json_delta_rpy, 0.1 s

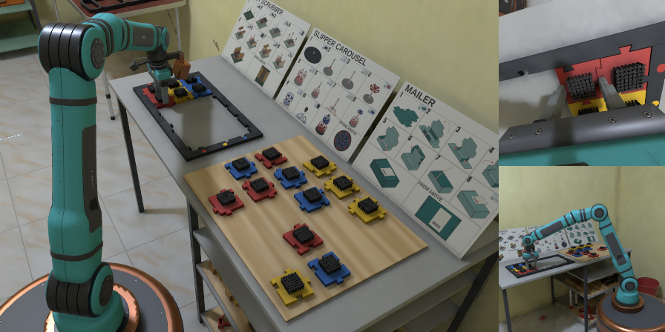R 634 486 32, 0 0 -100, 19 98 0, 58. Camera -84 -807 893, 51 58 -63, 76 -66 2

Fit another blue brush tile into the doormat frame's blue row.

{"arm": {"position": {"x": -0.1, "y": -0.9, "z": 9.8}}}
